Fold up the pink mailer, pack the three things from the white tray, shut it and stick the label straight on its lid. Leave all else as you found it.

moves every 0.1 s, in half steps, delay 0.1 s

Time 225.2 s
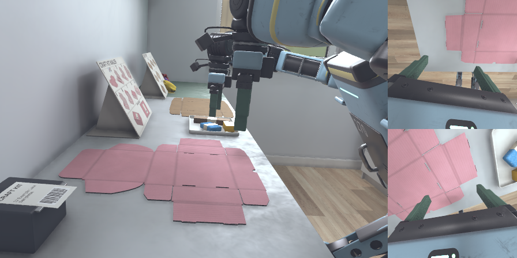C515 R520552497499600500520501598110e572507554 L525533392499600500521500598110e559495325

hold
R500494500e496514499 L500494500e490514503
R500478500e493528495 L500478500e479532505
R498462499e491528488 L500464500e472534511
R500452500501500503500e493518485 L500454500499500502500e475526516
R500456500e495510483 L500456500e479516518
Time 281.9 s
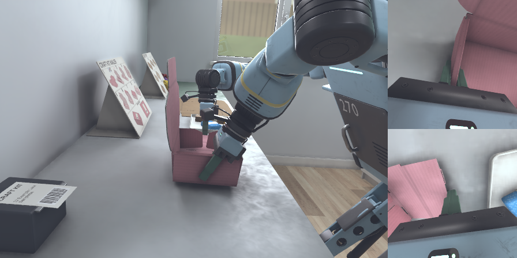C515 R514582524500598482502518598000e575520581 L509578425450587501502500600009e546488360

R498468476463500502500e521492514
R499468468465500502500
R499472461472500501500
R500482453483500500500
R499490449
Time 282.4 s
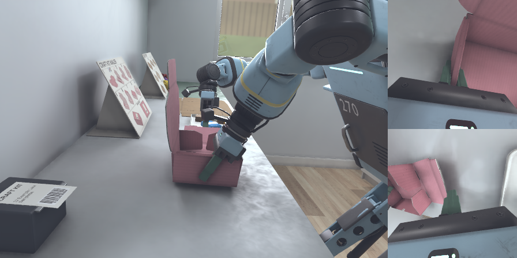C515 R513572517499588452502548587000e580520584 L509578425450587499502502600009e546488361

R499478449506500500500 L501498504504500499500
R498462452517500500500
R500456447520498499500
R499458444520498499510
R498462440515500499506
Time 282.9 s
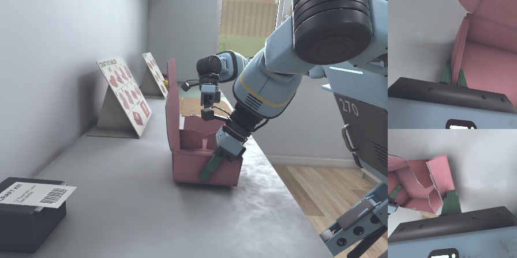C515 R513565505500591459502541591000e572518579 L509578425450587500502501600009e546488361

R499464438508500501514e455478465
R500472442e463482467
R499480451502500501525
R500492460
R498498470 L500500500
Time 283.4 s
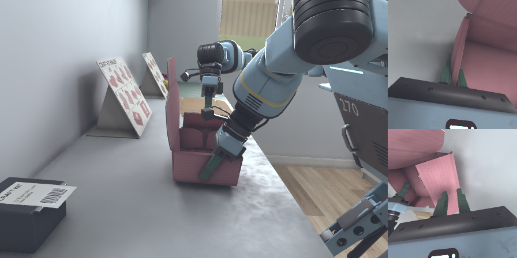C515 R513557490500594466502534594029e561514570 L509577426450587500502501600009e546488361

R500498483
hold
R500500500
hold
hold
hold
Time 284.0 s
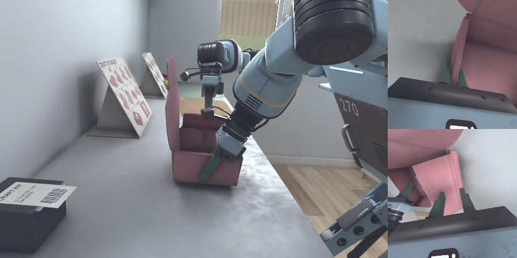C515 R513556486500594466502534594035e558514567 L509578426450587501502500600008e546488361

R501512496500500500524
R501524492500500500540
R495536490500500500533
R491542488499500502513
R493542483503500510500
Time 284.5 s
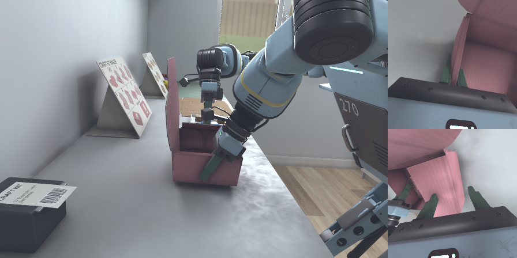C515 R512562484500594466502534594076e558516566 L509578425450587500502501600009e546488361

R495542479506500519480
R495538483511502528500
R492536493517504530487
R492532499521504531500
R490528505521504531490e491500488
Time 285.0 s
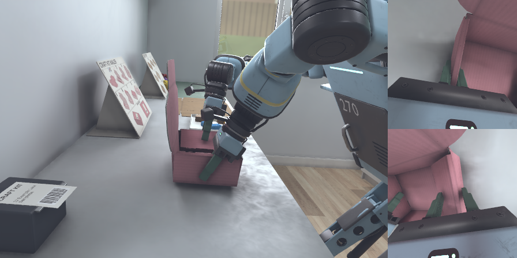C515 R511572480479595475497525597044e557520564 L509578425451587498501502600009e545488362

R491526507521506531491
R491524507521508529490
R493522514523510525483
R495516519520510520465
R498508512512506513500
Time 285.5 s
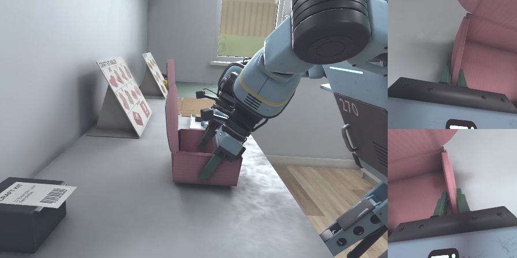C515 R508577483454588497500503600015e554522560 L509578425450587498501503600009e545488362

R499504502
R497504501495496502500
R499502502487492502500
R499500502484490503500
R499498497484490503500
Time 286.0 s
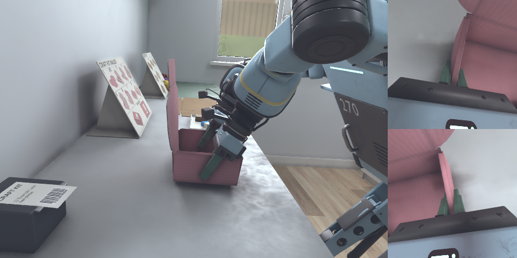C515 R508577485451587496500505600009e555523561 L509577426450587498501503600009e545488362

R499498497497496503500
R499498497510504502500
R499498497510504502500
hold
hold
